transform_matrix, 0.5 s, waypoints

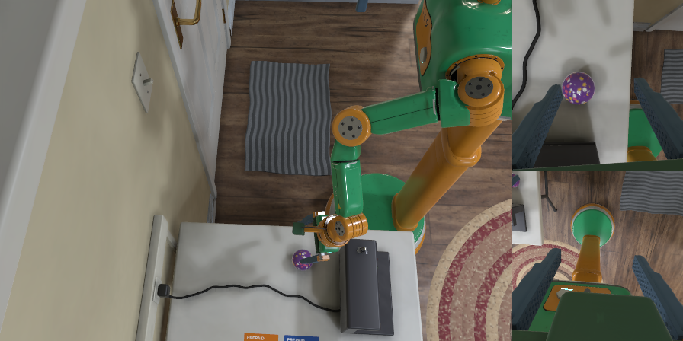R 275 -22 592, 0 0 -100, 0 -100 0, 80. L 345 327 113, 36 -9 -93, 12 -98 14, 80. Camera 414 649 1248, 5 -41 -91, -100 -5 -3
right matrix: 1.000 0.000 -0.001 0.275 0.000 -1.000 0.000 -0.022 -0.001 0.000 -1.000 0.592; gripper: 0.080
left matrix: 0.927 0.117 0.355 0.345 0.160 -0.983 -0.095 0.327 0.338 0.145 -0.930 0.113; gripper: 0.080

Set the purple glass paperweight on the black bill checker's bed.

right matrix: 1.000 0.000 0.000 0.275 0.000 -1.000 0.000 -0.023 0.000 0.000 -1.000 0.592
left matrix: 0.940 0.014 0.340 0.311 0.011 -1.000 0.013 0.350 0.340 -0.008 -0.940 0.086
